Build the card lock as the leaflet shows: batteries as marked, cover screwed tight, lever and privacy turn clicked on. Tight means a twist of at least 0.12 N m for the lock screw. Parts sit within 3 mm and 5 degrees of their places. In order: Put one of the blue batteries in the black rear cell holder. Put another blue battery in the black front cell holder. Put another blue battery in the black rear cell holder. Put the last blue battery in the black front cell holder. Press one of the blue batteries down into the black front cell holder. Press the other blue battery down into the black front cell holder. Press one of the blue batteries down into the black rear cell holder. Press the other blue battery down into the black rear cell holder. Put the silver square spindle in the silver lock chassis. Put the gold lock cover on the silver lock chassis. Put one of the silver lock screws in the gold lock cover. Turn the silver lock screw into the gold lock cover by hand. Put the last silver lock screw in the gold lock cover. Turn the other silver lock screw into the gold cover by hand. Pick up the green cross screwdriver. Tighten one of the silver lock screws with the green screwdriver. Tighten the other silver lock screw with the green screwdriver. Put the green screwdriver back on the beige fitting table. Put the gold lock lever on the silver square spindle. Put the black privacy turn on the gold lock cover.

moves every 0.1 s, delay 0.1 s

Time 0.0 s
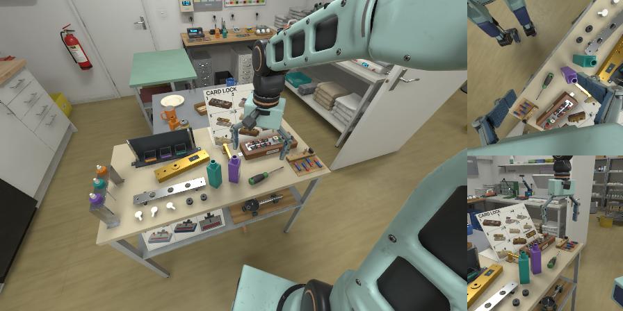C547 R516601347500600500405500532138e538503267

hold
B502499504
B507495513
B513490526
B520485539
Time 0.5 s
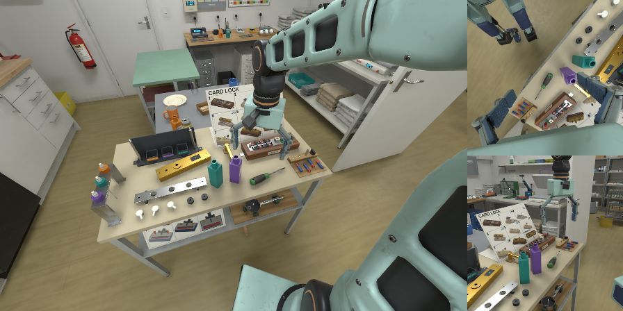C547 R516601347500600500405500532138e538503267

B526482550
B532479560
B536476567
B537475571
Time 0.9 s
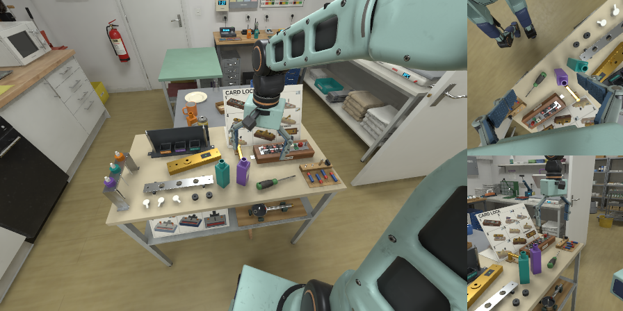C547 R516601347500600500405500532138e537503265

B539474574
B539474573
B537475571
B535477567
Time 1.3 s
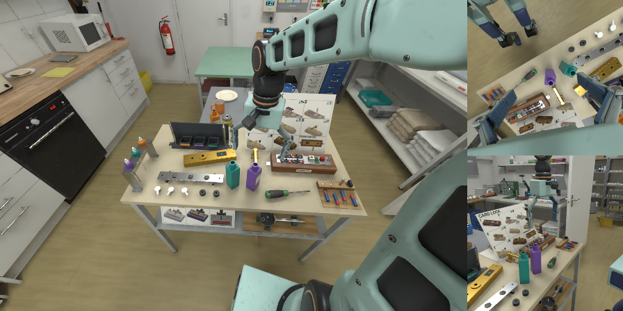C547 R516601347500600500405500532138e536503265

B532479561
B527482552
B521485541
B515489529
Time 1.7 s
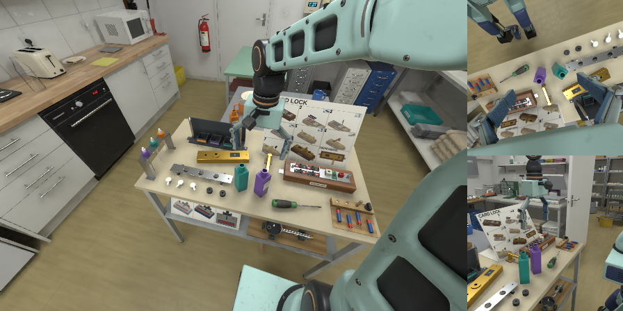C547 R516601347500600500405500532138e537503266

B508494515
hold
hold
hold
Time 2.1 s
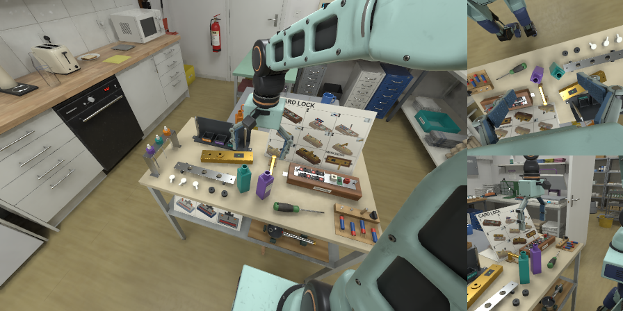C547 R516601347500600500405500532138e538503267

hold
hold
R510505496500500500460
R521510491500500500460
R536517486500500500460
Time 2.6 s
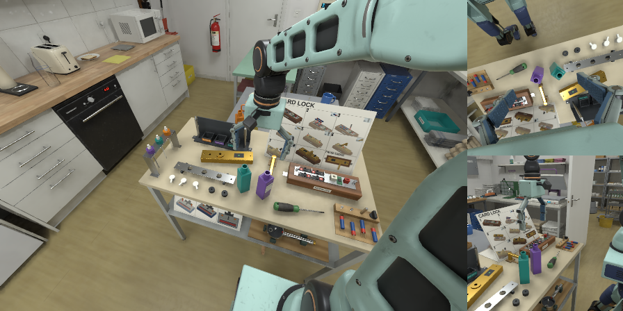C547 R517601347500600500405500532138e538503266

R547523482500500500460
R553526479500500500460
R554526479500500500460
R554525479500500499460
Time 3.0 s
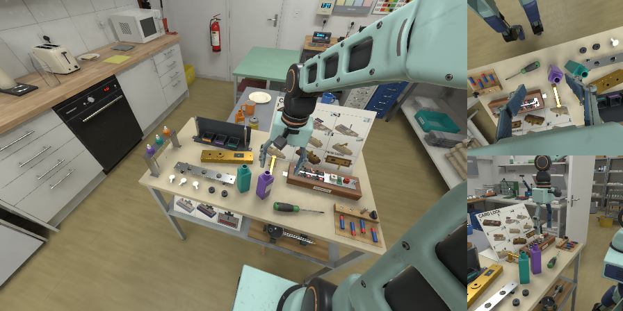C547 R537612339499600500405499532089e539501260

R553525479500501499460
R553525479499501499464
R553526479
R554527479500500499500
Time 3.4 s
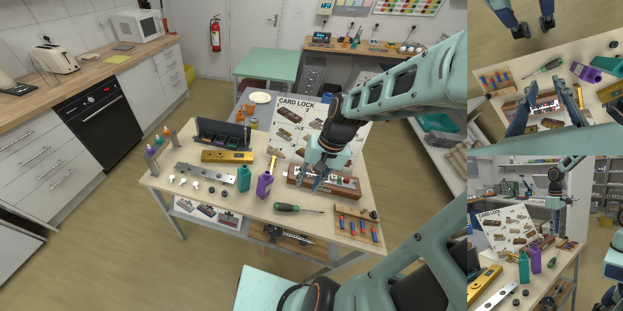C547 R558621330499600501405499532038e543502260

R554526479
R554525479
R554526479
R553526480
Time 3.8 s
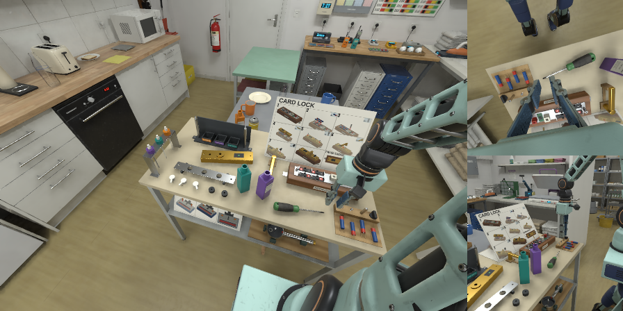C547 R584635319499600500405499532024e552504265

R549527481
R537530486
R524532492
R511527497500500499500
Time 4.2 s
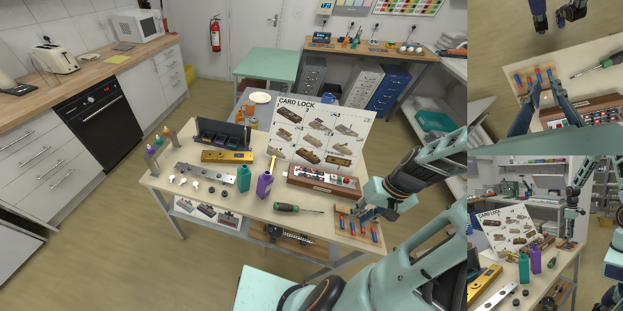C547 R605647311499600500405499532024e567510270

R503519500
R500509501
hold
hold
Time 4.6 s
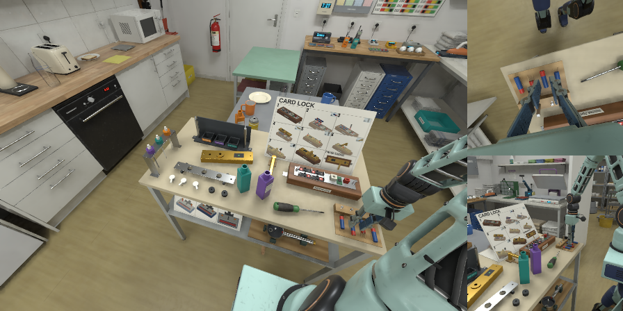C547 R608656310500600500405500532024e573514274

hold
hold
R500504500
R501508499
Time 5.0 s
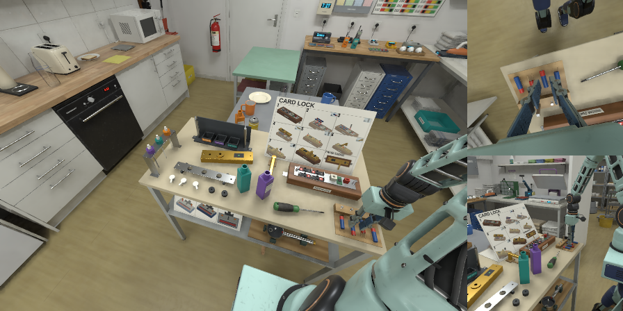C547 R608656310500600500405500532024e573514274

R502513499
R502515500
R501512500
R500508500
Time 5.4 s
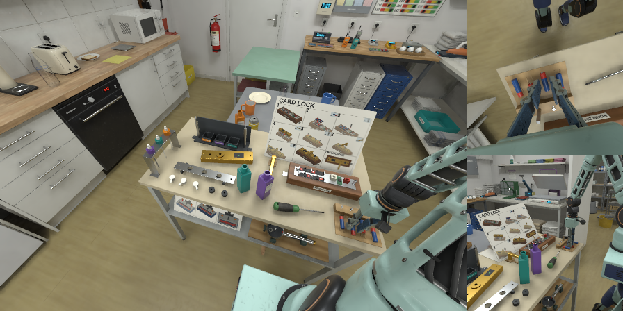C547 R608662310500600500405500532024e576516277

hold
hold
hold
R500500500500500501476
hold
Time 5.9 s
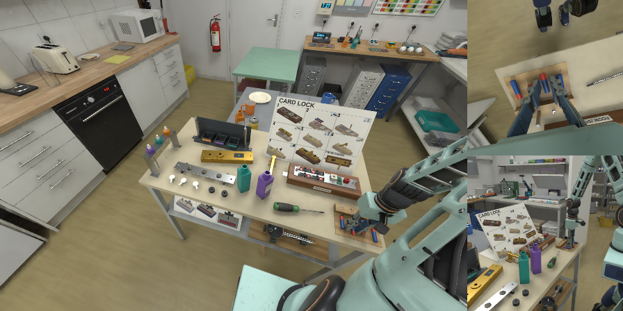C547 R608663310500600500405500532024e577517278

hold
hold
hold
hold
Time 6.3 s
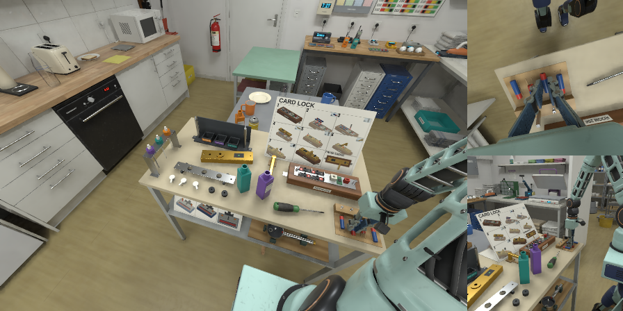C547 R609663310499600500405499532013e578518278

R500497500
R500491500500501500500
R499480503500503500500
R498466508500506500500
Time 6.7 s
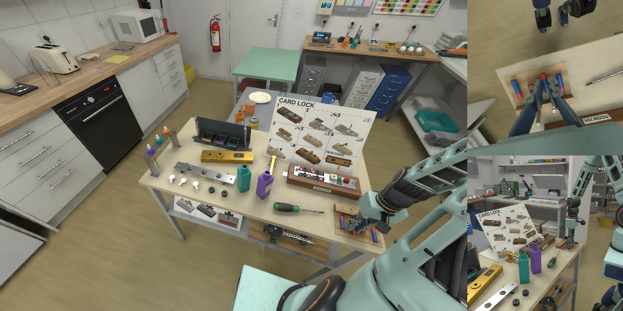C547 R608662310499600500405499532012e577517277

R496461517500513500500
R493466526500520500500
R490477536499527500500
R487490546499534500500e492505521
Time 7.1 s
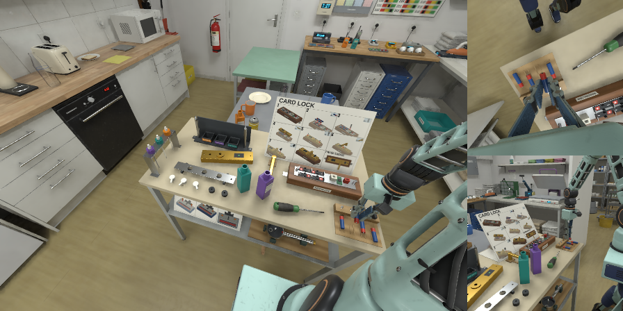C547 R607646317500600501413500550013e567511274

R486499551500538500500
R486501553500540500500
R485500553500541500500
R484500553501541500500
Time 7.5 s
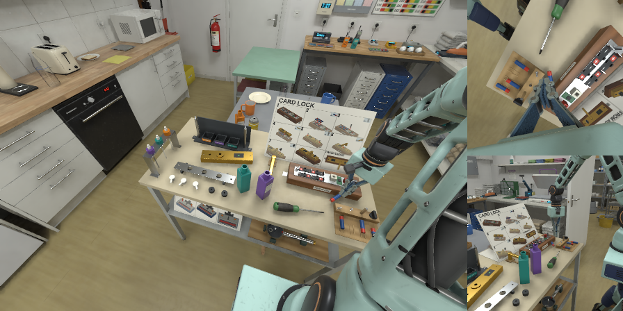C547 R601644338499600499453500588000e563515286

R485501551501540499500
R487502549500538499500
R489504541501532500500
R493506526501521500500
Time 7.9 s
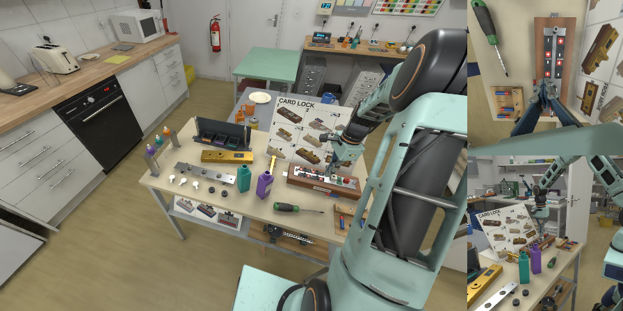C547 R595644361499600499512501599000e558523301

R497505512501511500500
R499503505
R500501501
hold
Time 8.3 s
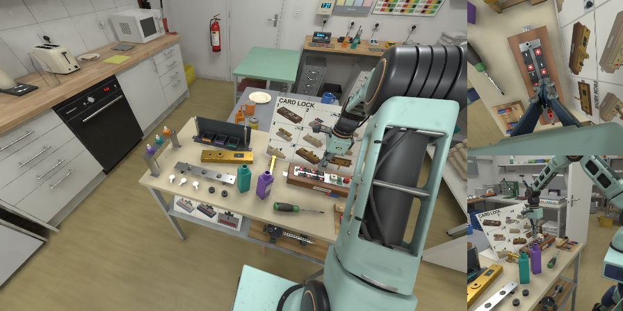C547 R593646369499600500532500595000e556527306

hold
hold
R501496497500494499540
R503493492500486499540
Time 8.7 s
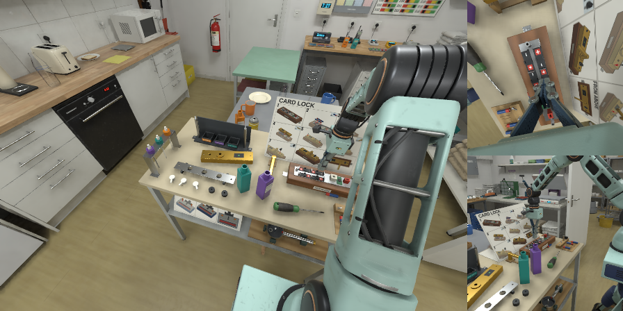C547 R593646369499600500532500595000e556527306

R507493484500473499540
R510496477500459498540
R511498474500452497540
R512499472501450497531
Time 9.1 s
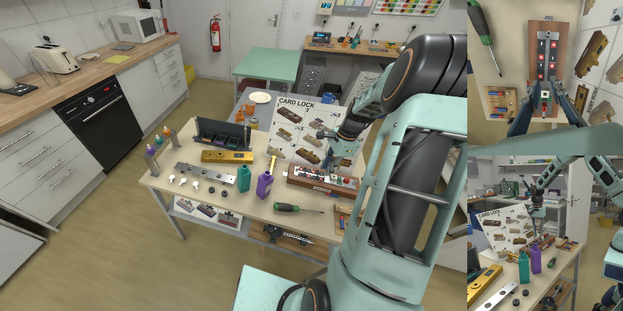C547 R595644362502600501492500600033e558523300

R512499471501448497500
R512502472501449498500
R510512476502455499500
R509523480502463499500
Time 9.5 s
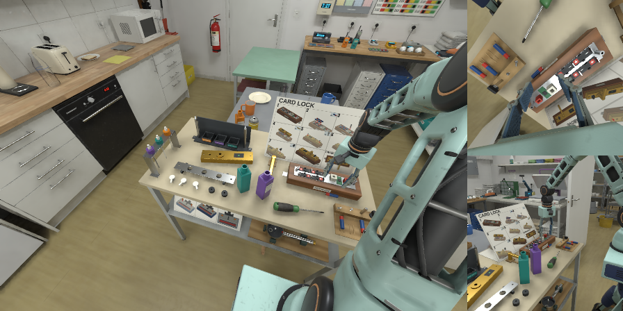C547 R600644350505600505424500565064e564517289

R505525488501477499500
R501520495500489500500
R500511498
hold
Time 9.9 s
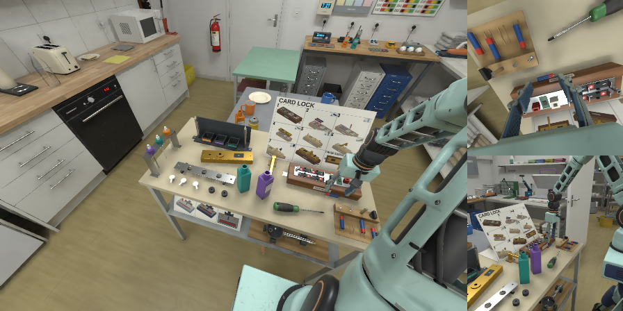C547 R603652344503600509406500533064e571519286

hold
R500499500500500500500
hold
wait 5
R500505501
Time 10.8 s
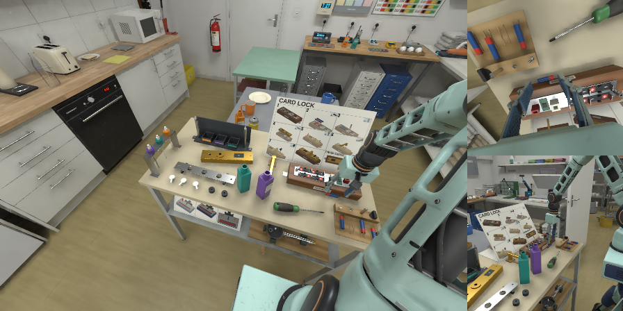C547 R603654344503600508405500531064e572519287

R500510501
R500516501
R500520501
R500518502
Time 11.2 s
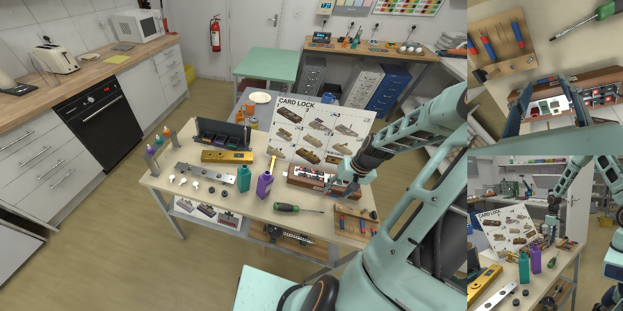C547 R603658344503600508405500531064e573521289

R500515501
R501510501
R501506500
hold
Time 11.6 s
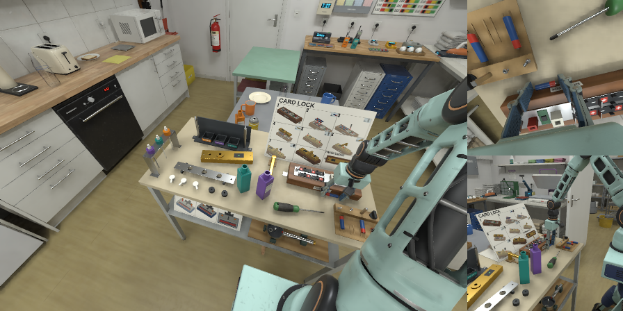C547 R603665344503600508405500531064e576525293

R500504500
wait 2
R500502500500500500490
R500500500500500500490
R500499500500500500490
R500500500500500500460
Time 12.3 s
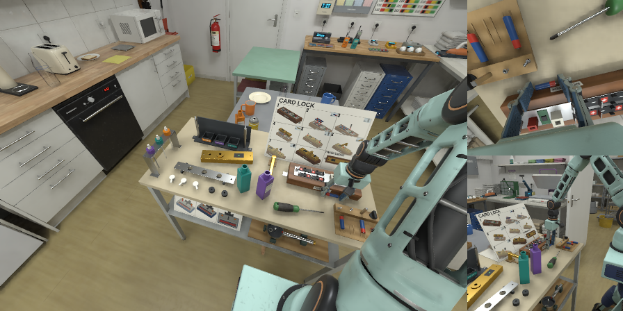C547 R603665344503600508405500531059e576525293

R500500500500500500490
R500500500500500500460
R498498498500500500490
R493496496501500500490
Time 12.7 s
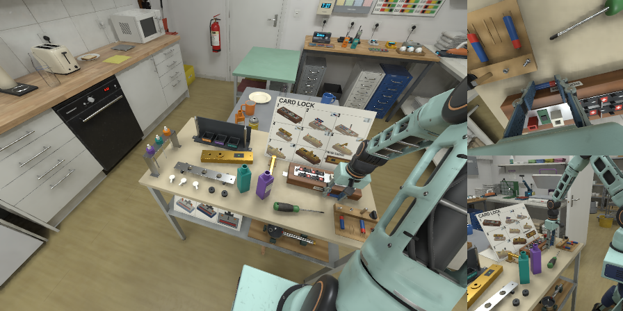C547 R603664344503600508405500531049e575525293

R483495493501500500490
R475496491
R473499491
R475503493
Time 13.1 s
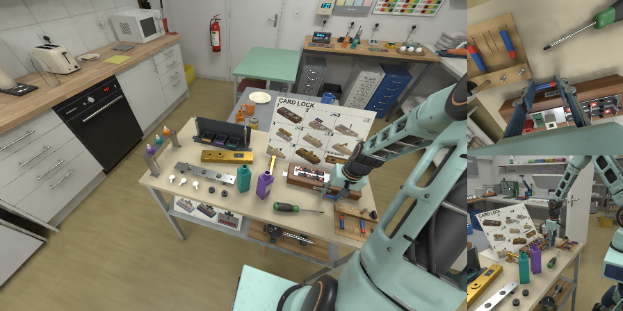C547 R596663342503600509405500531048e571521291

R484505496
R493505498
R498503499499500501500
hold
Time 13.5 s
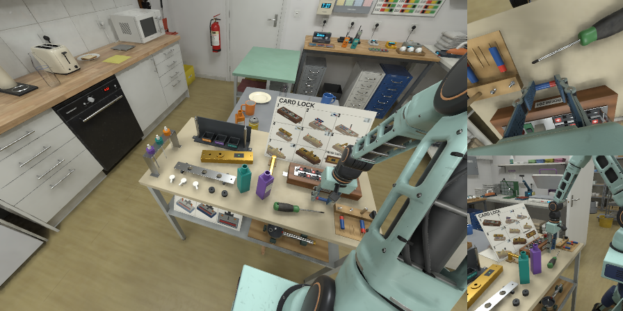C547 R589664340503600509405500531048e568520292

hold
R500501500500500500514
R500501500500500500509
hold
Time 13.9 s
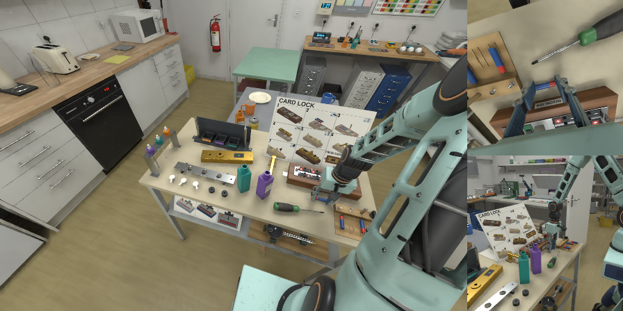C547 R588665340503600508405500531050e568520292

hold
R501499500
R501495500
R500491500500503500500
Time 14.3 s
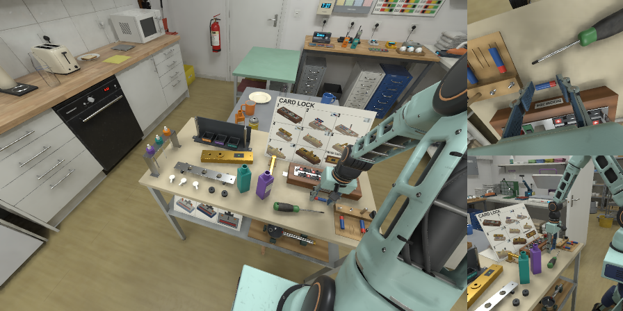C547 R589664340503600508405500531058e568520292

R500487500500514500500
R500484501499526500500
R500486501498538501500
R501490502498547502500e483499506
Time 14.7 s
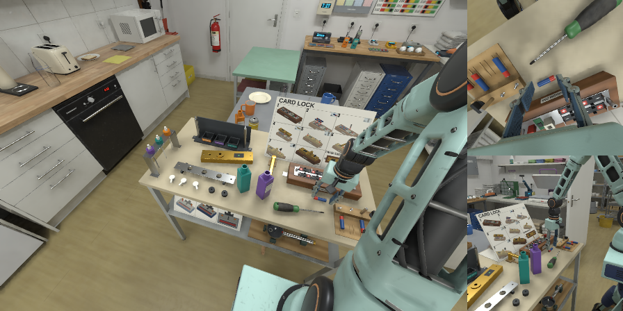C547 R589659340504600507414500551058e563517290

R501494503498551502500e486501509
R500496502498551502500
R500498501499550503500
R500498501499548503500
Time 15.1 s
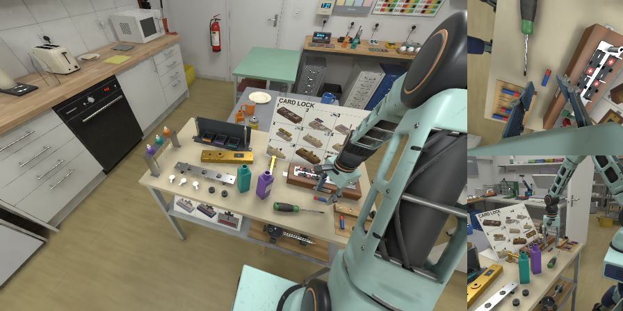C547 R589656341503600501481500598058e556517294

R501499501500538502500
R500500501500526501500
R500500500500513500500
hold
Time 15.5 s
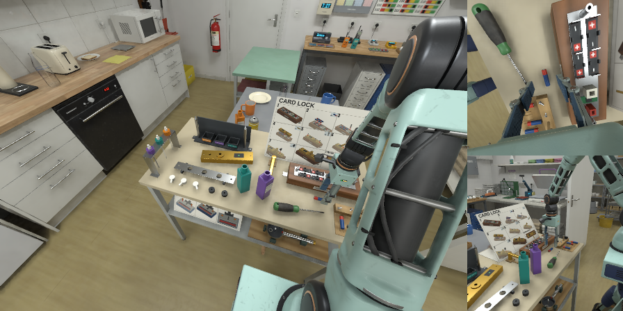C547 R589655341500600500532500595058e553518297

hold
hold
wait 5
R500504500500500500466
R500509501500499500500
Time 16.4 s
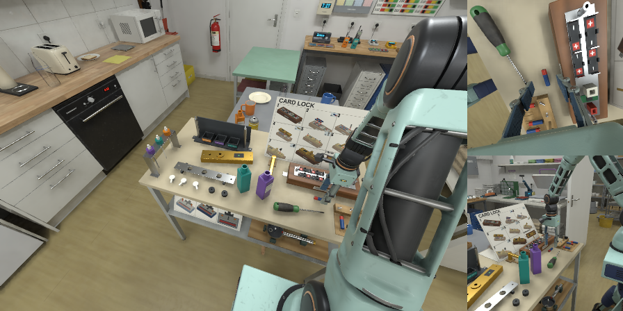C547 R589655341500600500532500595058e553518297

R501515502
R501519502
R500516501
R500510500500499500500
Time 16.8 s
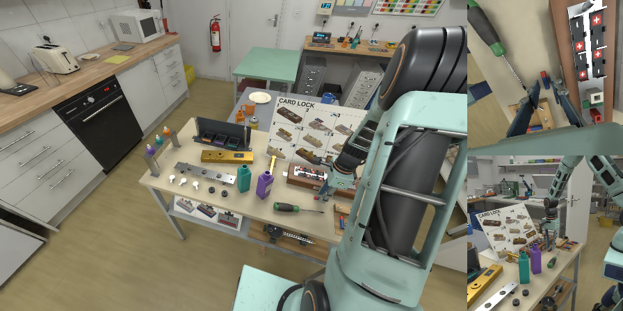C547 R589660341500600500531500595028e555522301

R500504500
hold
hold
hold
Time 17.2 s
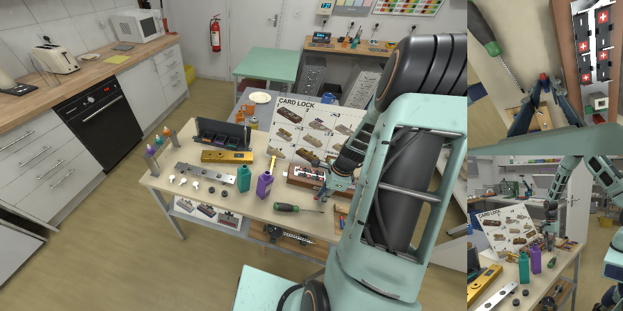C547 R589664342500600500530500595024e556523302

R500500500500500500476
hold
hold
hold
hold
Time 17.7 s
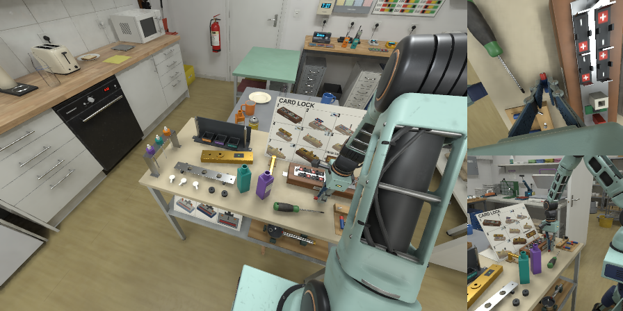C547 R589664342500600500530500595013e556523302

hold
R500497500
R500491501
R501479505
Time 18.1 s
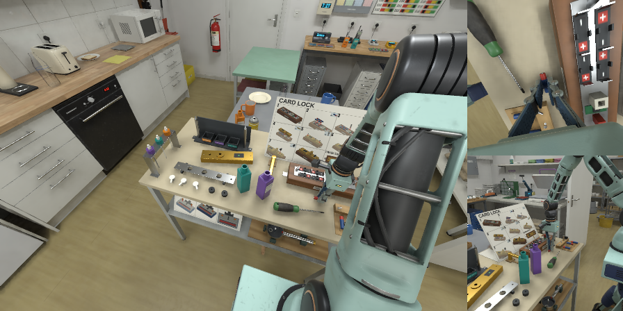C547 R589663342500600500530500595012e555523302

R501464510
R502459519
R503465530500501500500
R504480541
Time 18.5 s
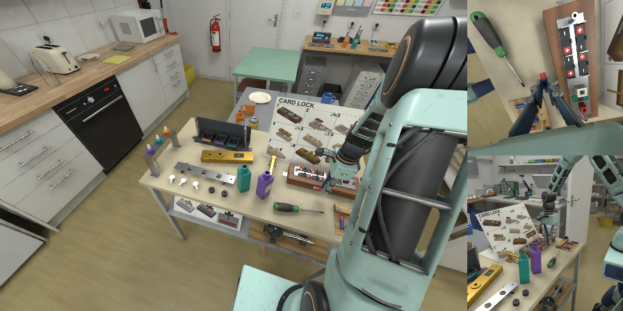C547 R590650347500600500531499595012e552518297

R505494549
R504503545
R503508529
R501506514501501500500
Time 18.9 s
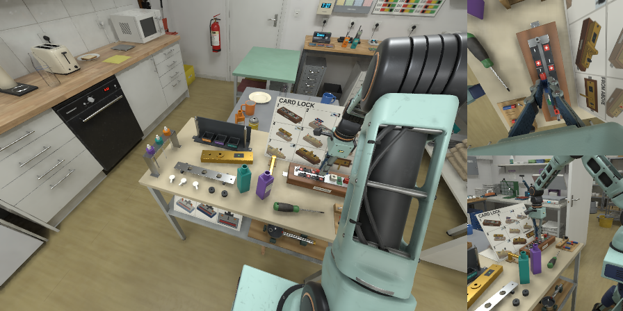C547 R592645363500600499531501595012e552525305

R501503505
R500501501501500500500
hold
hold
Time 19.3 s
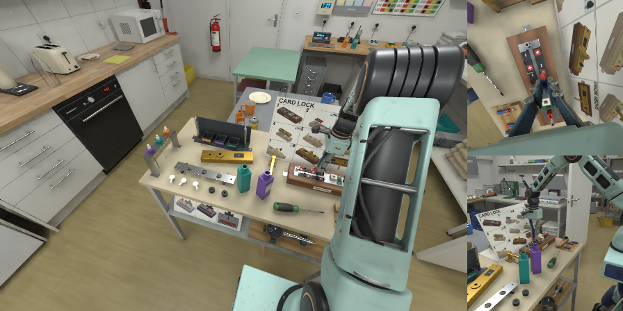C547 R592647369500600500532500595012e553528308

R500503500
R501507501
R501511501
R500512501
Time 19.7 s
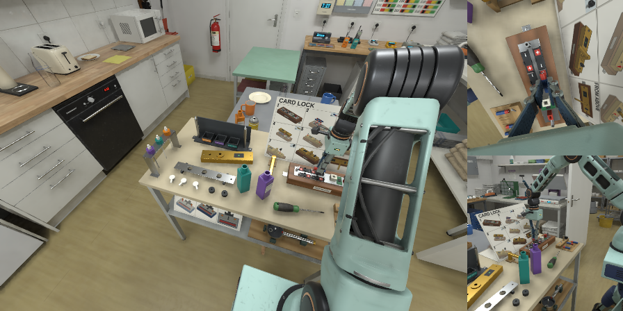C547 R592648369500600500532500595012e553529309

R500510500
R500508500
R501505500
hold
